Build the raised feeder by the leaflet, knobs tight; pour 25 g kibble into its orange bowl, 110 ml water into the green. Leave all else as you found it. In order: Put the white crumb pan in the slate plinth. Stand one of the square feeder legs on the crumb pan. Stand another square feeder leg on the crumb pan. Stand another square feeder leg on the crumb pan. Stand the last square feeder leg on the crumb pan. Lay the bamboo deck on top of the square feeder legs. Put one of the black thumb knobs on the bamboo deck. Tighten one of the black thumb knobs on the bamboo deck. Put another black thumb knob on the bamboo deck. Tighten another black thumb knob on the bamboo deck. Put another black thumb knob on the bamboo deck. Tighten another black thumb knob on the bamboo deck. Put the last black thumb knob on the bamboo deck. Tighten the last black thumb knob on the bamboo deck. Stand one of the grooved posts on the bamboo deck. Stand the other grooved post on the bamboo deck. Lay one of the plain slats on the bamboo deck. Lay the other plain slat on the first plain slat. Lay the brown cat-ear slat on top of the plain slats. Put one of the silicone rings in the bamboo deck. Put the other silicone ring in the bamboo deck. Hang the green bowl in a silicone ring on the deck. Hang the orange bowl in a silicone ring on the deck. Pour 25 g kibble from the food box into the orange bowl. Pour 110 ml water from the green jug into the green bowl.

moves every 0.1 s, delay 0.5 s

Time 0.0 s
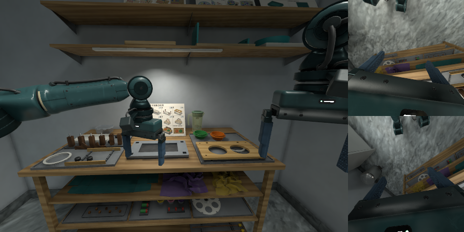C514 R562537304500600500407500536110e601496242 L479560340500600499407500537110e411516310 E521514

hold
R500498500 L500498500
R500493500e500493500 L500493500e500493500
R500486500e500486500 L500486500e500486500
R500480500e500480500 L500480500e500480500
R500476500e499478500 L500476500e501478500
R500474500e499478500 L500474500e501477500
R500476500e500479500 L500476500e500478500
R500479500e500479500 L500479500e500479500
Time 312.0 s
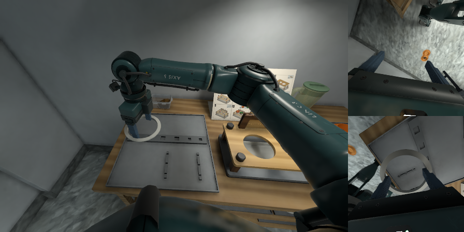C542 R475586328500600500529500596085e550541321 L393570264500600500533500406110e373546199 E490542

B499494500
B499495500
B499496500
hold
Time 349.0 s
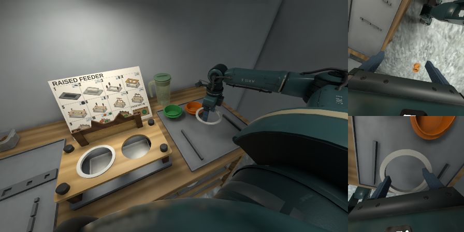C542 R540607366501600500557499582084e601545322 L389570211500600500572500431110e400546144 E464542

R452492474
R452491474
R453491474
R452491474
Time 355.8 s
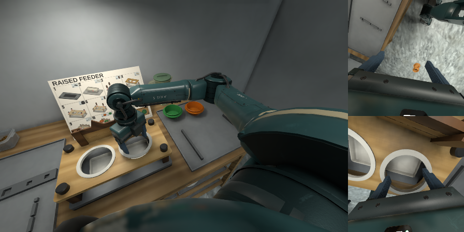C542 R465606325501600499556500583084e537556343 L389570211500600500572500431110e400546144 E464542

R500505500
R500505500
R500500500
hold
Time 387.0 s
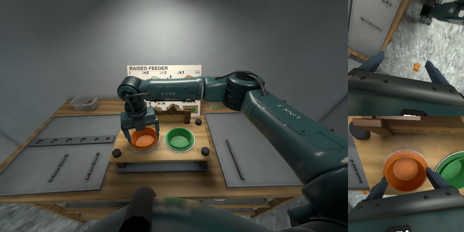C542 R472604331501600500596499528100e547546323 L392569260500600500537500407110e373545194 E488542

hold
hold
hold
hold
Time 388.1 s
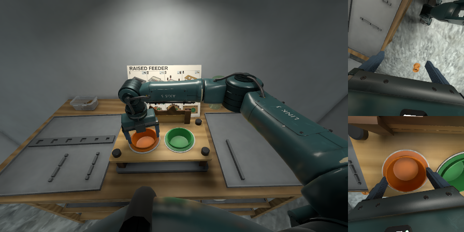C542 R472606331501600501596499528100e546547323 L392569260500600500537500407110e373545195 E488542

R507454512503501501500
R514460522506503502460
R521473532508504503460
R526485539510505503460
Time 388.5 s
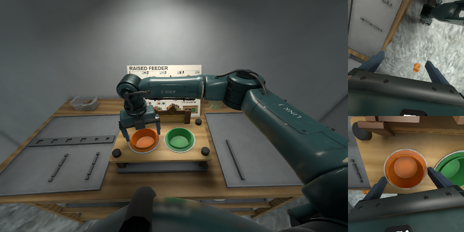C542 R472598331500600501596499528110e547542323 L392570261500600500537500407110e373545195 E488542

R528493543512505503500
R529496545513505503500
R529497545512505503500
R530497546512505504460
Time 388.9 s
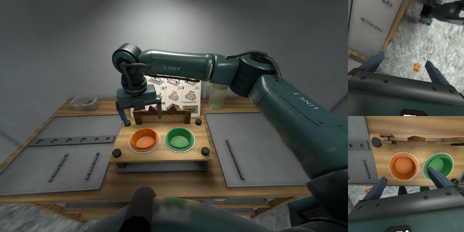C542 R476580338498600507597500525110e553533323 L392570261500600500537500407110e373545195 E488542

R530497545512505504460
R529499543512505503460
R525506537511504503460
R519515529508503502468
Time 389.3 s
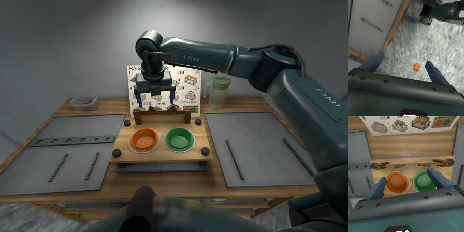C542 R488577356495597524598501518100e564532323 L392570261500600500537500407110e373545195 E488542

R510521516504502501500
R503522505
R500514500501500500500
hold
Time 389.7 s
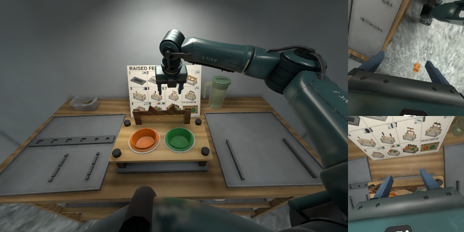C542 R501576375492591541599503511064e574534321 L392570261500600500537500407110e373545195 E488542

R500500500
hold
hold
B500501500
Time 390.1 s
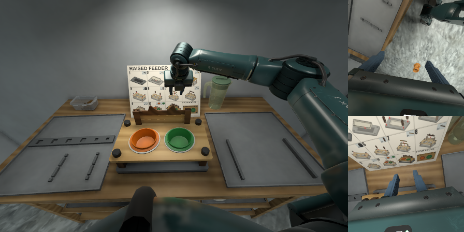C542 R505584381492589546600504509037e576538321 L392570261500600500537500407110e373545195 E488542

B501503500
B501506501
B502509501
B503511501
B503513501
B503515501
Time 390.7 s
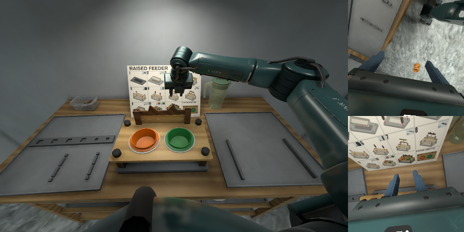C542 R505584381492588546600504509037e576538321 L392570261500600500537500407110e373545195 E488542

B504518501
B505520502
B505522502
B505524502
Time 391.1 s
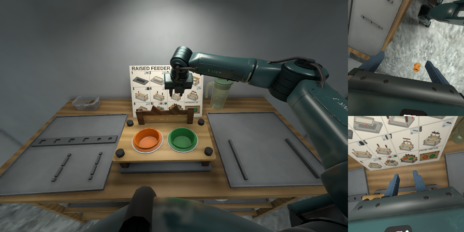C542 R505584381492588546600504509037e575538321 L392570261500600500537500407110e372545195 E488542

B506526502
B506528503
B506529503
B507531503
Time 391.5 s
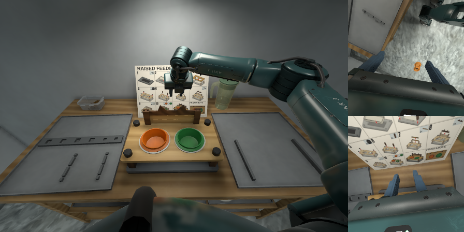C542 R505584381492588546600504509037e575538321 L392570261500600500537500407110e372545195 E488542

B508533503
B508535503
B508536503
B508537503
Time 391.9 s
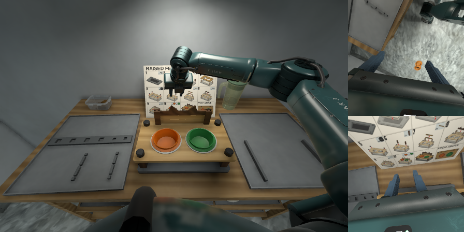C542 R504585381492588546600504509037e574538321 L392570261500600500537500407110e371545195 E488542

B508538503
B509539503
B509539504
B509540504
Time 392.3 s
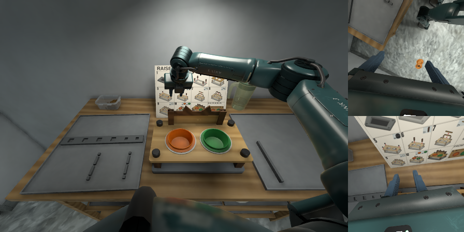C542 R505585381492588546600504509037e574538321 L392570261500600500537500407110e371545195 E488542

B509540504
B509541503
B509541503
B509541504
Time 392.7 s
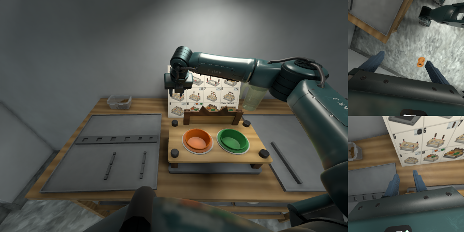C542 R505584381492588546600504509037e574538322 L392570261500600500537500407110e371545195 E488542

B509541504
B509541504
B509540503
B509539503
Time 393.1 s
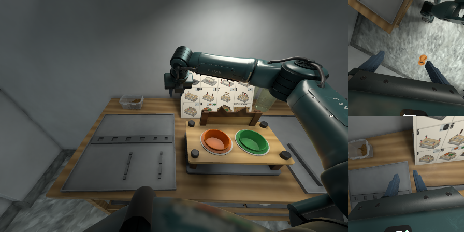C542 R505584381492588546600504509037e574538321 L392570261500600500537500407110e371545195 E488542

B509539503
B509539504
B508538504
B508536503
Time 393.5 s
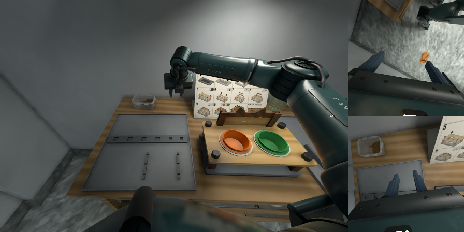C542 R505584381492588546600504509037e574538321 L392570261500600500537500407110e371545195 E488542

B508535503
B508533503
B507532503
B507531503
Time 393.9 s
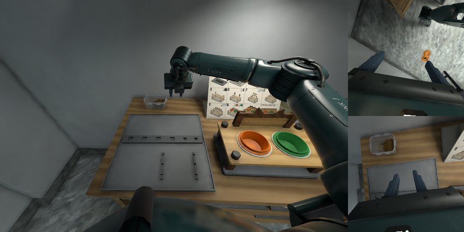C542 R505584381492588546600504509037e574538321 L392570261500600500537500407110e371545195 E488542

B506529502
B506527502
B505525502
B505523502
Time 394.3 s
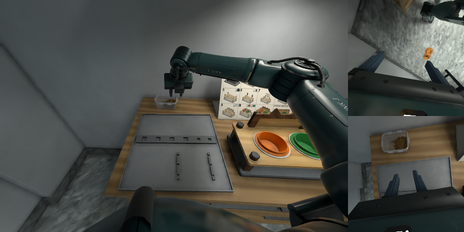C542 R505584381492588546600504509037e574538321 L392570261500600500537500407110e371545195 E488542

B505520502
B505519502
B504516502
B503514501
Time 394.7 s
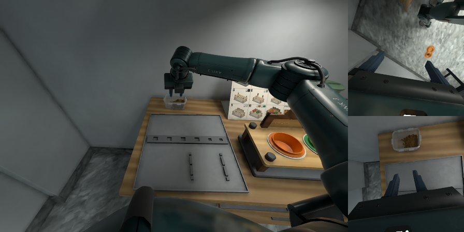C542 R505584381492588546600504509037e575538321 L392570261500600500537500407110e372545195 E488542

B502512501
B502509501
B502507501
B501505500
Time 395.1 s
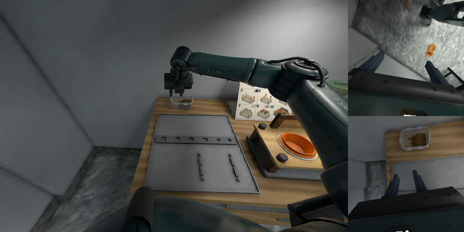C542 R505584381492588546600504509037e575538321 L392570261500600500537500407110e372545195 E488542

hold
hold
hold
hold
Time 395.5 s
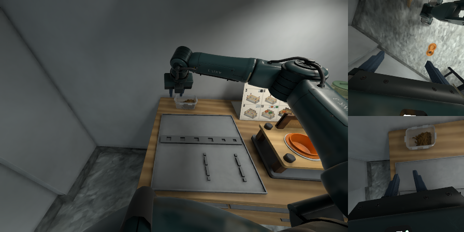C542 R505584381492588546600504509037e576538321 L392570261500600500537500407110e373545195 E488542

hold
R509507512504501500500
R519515525507503501500
R528521536510505501500
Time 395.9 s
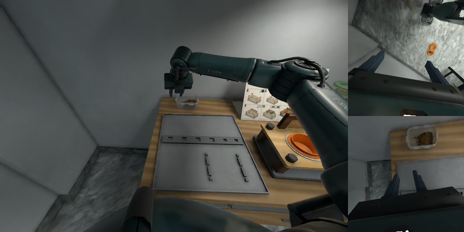C542 R505584381492588546600504509037e576538321 L392570261500600500537500407110e373545195 E488542

R531523541512505501500
R532524543513505501500
R533524543512505501500
R532523542512505501500
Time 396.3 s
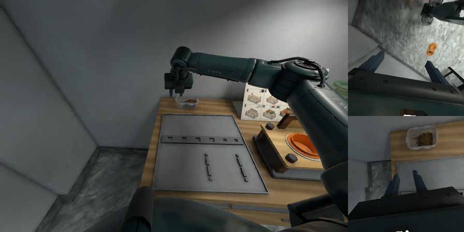C542 R507586384493587549600504508037e578540321 L392570261500600500537500407110e373545195 E488542

R532524542513505501500
R532524542513505501500
R531523541513505501500
R526518533511504501500
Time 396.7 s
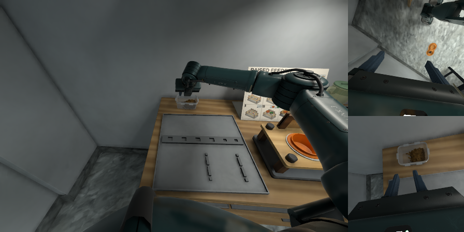C542 R520596401496577563600505501037e581547320 L392570261500600500537500407110e373545195 E488542

R519514525508503501500
R510506513505501501500
hold
hold
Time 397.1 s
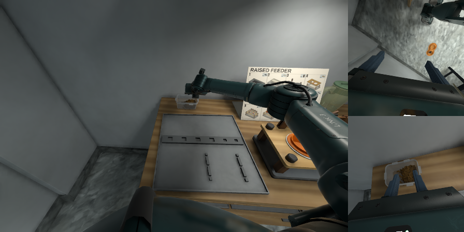C542 R534606419500565576600507494037e578556320 L392570261500600500537500407110e373545195 E488542

hold
R501510500500501500500
R502519499
R502523498
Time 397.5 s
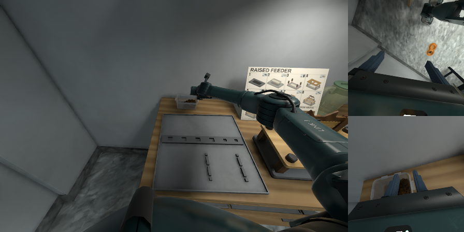C542 R541611428502557582599509492037e575560319 L392570261500600500537500407110e373545195 E488542

R501521499
R500520499
R500516500
R500510500
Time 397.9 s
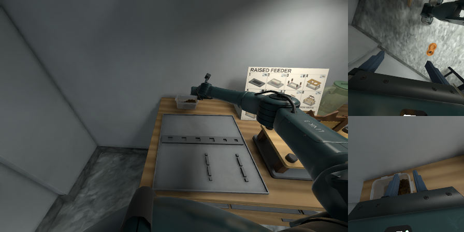C542 R541614428502557582599509491037e574562319 L392570261500600500537500407110e373545195 E488542

R500503500
hold
R500500500500501499464
Re498496501
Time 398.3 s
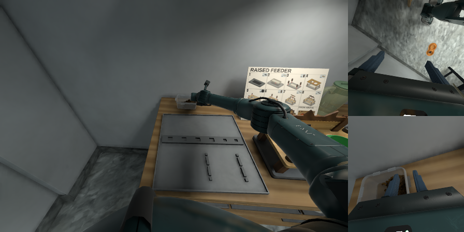C542 R541623427502557582599509491037e571566319 L392570261500600500537500407110e373545195 E488542

R500500500500500500500
hold
hold
R500500500
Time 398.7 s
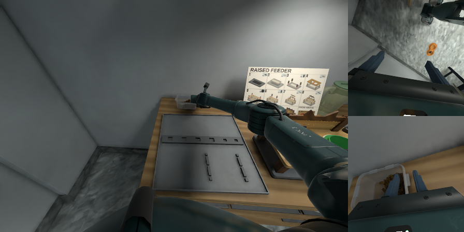C542 R542624427503557582599509491036e570567319 L392570261500600500537500407110e373545195 E488542

hold
hold
hold
hold
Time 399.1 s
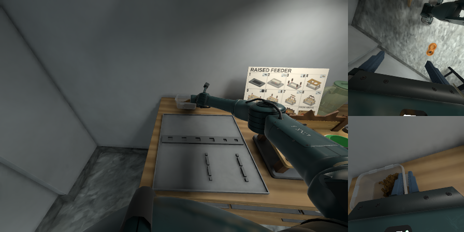C542 R541624428503557582599509490013e570566319 L392570261500600500537500407110e373545195 E488542

R501501500
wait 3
E493499
E472498
E440495
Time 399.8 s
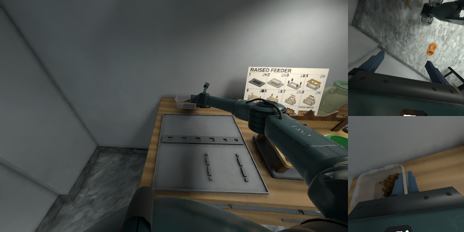C542 R541624427503557582599509490012e570566319 L392570261500600500537500407110e373545195 E488542

E405493
E377490
E361489
E357488
R500501500500500499500 E366489
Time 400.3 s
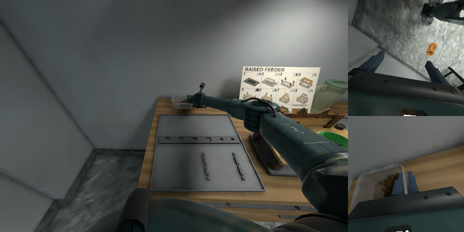C541 R523624430495557582600509500012e561566325 L389570251500600500545500411110e377545183 E483542

E388491
E422494
hold
hold
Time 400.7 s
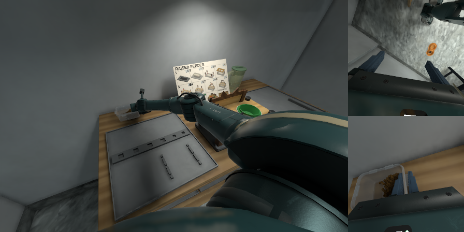C539 R415625411453557567585509552012e503567341 L395571188500600500585500448110e420546124 E451539

hold
hold
hold
hold
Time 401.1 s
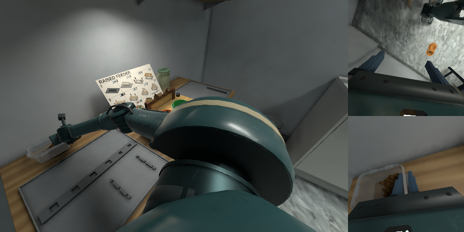C537 R351626362430557543558509581012e459567332 L419571149500600500599500485110e467547100 E429537

hold
R501486501
R504471502
R515464508501497498500
R530468515501494497500
R541474521502493496500
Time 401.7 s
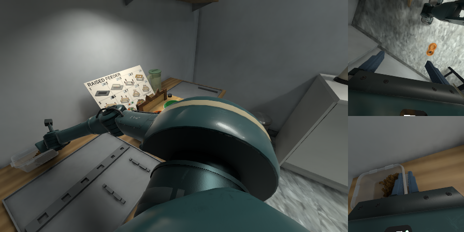C537 R348626359429557542556509582012e457567332 L421572147500600500599500487110e470547099 E427537

R544478522502493496500
R544479522502493496500
R544478522503492496500e545478525
R545478522503492495500
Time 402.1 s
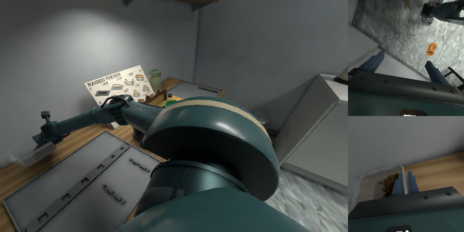C537 R355613362429558540553506585012e466559343 L421572147500600500599500487110e470547099 E427537

R545479522502492495500
R546479522502492496500
R545478522502492496500
R545479522502493496500
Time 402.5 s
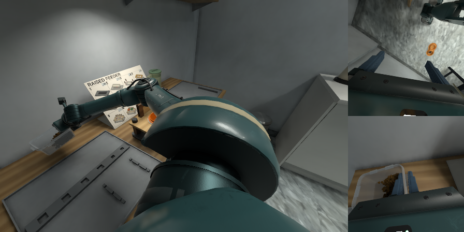C537 R374604371429561535544499590012e485551357 L421572147500600500599500487110e470547099 E427537

R545479522503493496500
R546478523503492496500
R545478523502492495500
R545478523502492495500
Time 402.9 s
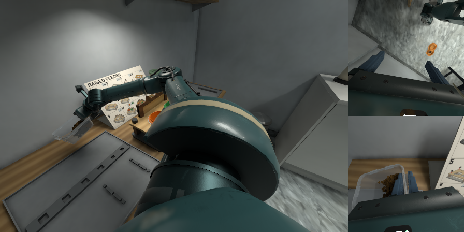C537 R393596381430564530533493594012e506545362 L421572147500600500599500487110e470547099 E427537

R545478522503492496500
R545478523503492496500
R545478523503493496500
R544478523502493496500e523505492
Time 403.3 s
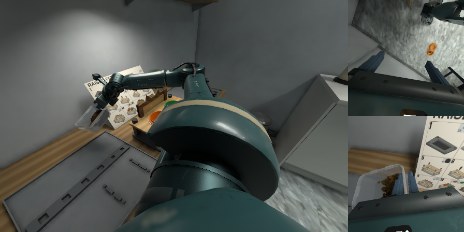C537 R412587390431568525521487597012e524544362 L421572147500600500599500487110e470547099 E427537

R545478523502493496500e519506492
R545478523503492496500e516505494
R545479523503492496500e512504495
R546479523503493495500e508504496
